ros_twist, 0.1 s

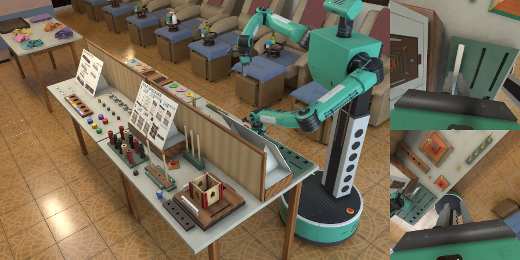R 458 -364 1198, 0 0 -100, -31 -95 0, 26. L 531 -40 878, 0 1 -100, -95 -30 0, 11. Base. Camera 1369 1436 2166, -24 -79 -57, -94 34 -7

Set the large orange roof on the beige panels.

right_twist: {linear: {x: 0.128, y: 0.002, z: -0.095}, angular: {x: 0.00, y: 0.00, z: -0.50}}
right_gripper: {position: 0.038}
left_twist: {linear: {x: -0.004, y: 0.030, z: 0.169}, angular: {x: 0.01, y: 0.00, z: 0.04}}
left_gripper: {position: 0.006}
cmd_vel: {linear: {x: 0.000, y: 0.000}, angular: {z: 0.00}}
